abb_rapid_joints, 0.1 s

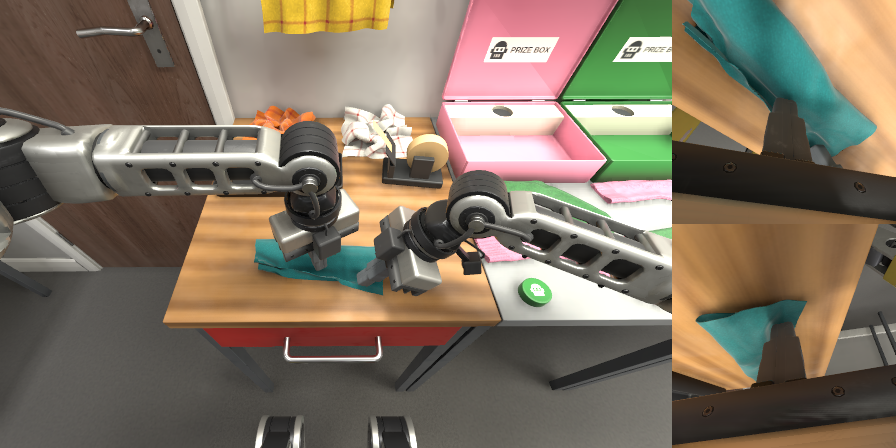R joints 43 44 -66 120 -110 67 151, 340 -48 821, 0 53 -85, -100 -6 -4, 0. L joints 75 22 -91 107 -106 87 114, 363 27 834, 1 -1 -100, 47 -88 1, 0. Torso joints 382. Base. Head 0 52. Camera 115 0 1248, 62 0 -79, 0 -100 0
T_ROB_R: MoveAbsJ [43.5,44.3,-65.6,120.2,-109.8,66.6,151.1], vmax, fine, tool0;
T_ROB_R: g_MoveTo 0.0;
T_ROB_L: MoveAbsJ [74.8,21.7,-91.5,107.4,-105.9,87.2,114.2], vmax, fine, tool0;
T_ROB_L: g_MoveTo 0.0;
Set_torso [381.9];
Set_base [0.0,0.0,0.0];
Set_head [0.0,52.0];

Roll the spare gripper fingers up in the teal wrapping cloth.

T_ROB_R: MoveAbsJ [43.2,42.9,-66.2,119.7,-111.1,66.5,151.8], vmax, fine, tool0;
T_ROB_L: MoveAbsJ [74.7,21.9,-91.5,107.5,-106.0,87.2,114.1], vmax, fine, tool0;
T_ROB_L: g_MoveTo 0.2;
